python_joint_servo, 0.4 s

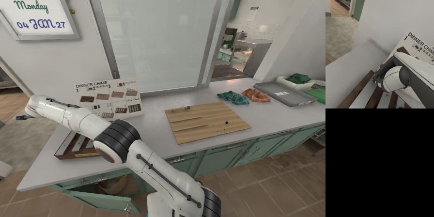R joints -53 46 51 -49 68 40, 613 597 1028, 1 5 -100, 99 10 1, 0, tips 23 61 175, 37 70 178, 10 70 177, -14 58 84, -30 58 76. Torso joints 486. Base. Camera 22 138 1563, 76 -17 -63, -21 -98 0
arm.servo_j([-0.918, 0.800, 0.889, -0.847, 1.181, 0.692])
arm.gripper.move(0.000)
arm.move_thumb(0.023, 0.061, 0.175)
arm.move_index(0.037, 0.070, 0.178)
arm.move_middle(0.010, 0.070, 0.177)
arm.move_ring(-0.014, 0.058, 0.084)
arm.move_little(-0.030, 0.058, 0.076)
torso.move(0.486)
base.move(0.000, 0.000, 0.000)

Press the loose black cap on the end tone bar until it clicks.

arm.servo_j([-0.918, 0.822, 0.843, -0.847, 1.225, 0.654])
arm.move_thumb(0.023, 0.064, 0.171)
arm.move_index(0.034, 0.075, 0.177)
arm.move_middle(0.008, 0.076, 0.175)
arm.move_ring(-0.015, 0.058, 0.084)
torso.move(0.485)
